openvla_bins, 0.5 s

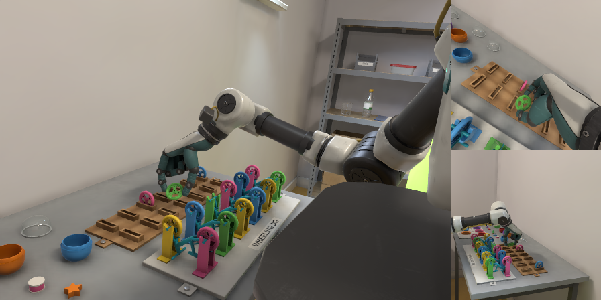R -112 86 762, -14 99 6, -94 -15 32, 22, tips 15 21 124, 15 73 125, 6 45 63, -10 43 56, -22 42 51. Base. Camera 359, 10 -96 -26

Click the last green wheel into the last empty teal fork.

149 119 169 179 139 113 19 128 128 128 128 128 128 128 128 128 128 128 128 128 128 128 128 128 128
